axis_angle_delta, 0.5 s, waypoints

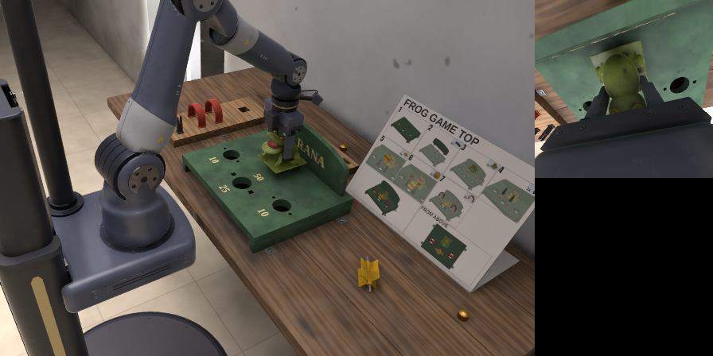R 472 41 126, 0 0 -100, 0 -100 0, 55. Base. Camera -184 -812 832, 47 65 -60, 83 -55 7

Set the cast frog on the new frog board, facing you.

position: 0.2 -0.1 -1.1; rotation: 0.36 -0.58 0.73 0.7; gripper: 4.6
base: 0.0 0.0 0.0
